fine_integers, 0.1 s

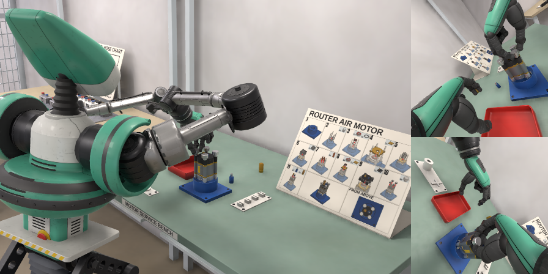R 478 -127 154, 0 -18 -98, 100 0 0, 13, tips 14 32 124, 24 60 125, 6 61 125, -10 43 56, -22 41 51. L 622 -52 120, 5 -34 -94, -12 93 -34, 68, tips 15 -5 125, 24 -88 125, 6 -88 125, -10 -40 66, -22 -39 60. Base. Camera -747 -883 722, 81 48 -34, 51 -86 1
47806,-12673,15355,21330,21240,-1984,1331,1406,3229,12383,2390,6049,12495,573,6071,12534,-973,4313,5556,-2172,4140,5075,62195,-5185,12027,-1915,30605,-5341,6800,1458,-519,12459,2420,-8817,12540,608,-8820,12545,-985,-4015,6589,-2161,-3897,5976,0,0,0

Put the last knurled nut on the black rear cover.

47901,-12663,15272,25200,16817,-2424,0,1612,4640,11961,2206,5331,12312,563,5446,12291,-992,4254,5611,-2137,4141,5082,62219,-5147,12021,-1913,30606,-5349,6816,1468,-442,12457,2421,-8834,12539,608,-8836,12548,-987,-4018,6602,-2142,-3897,5979,5,-2,0
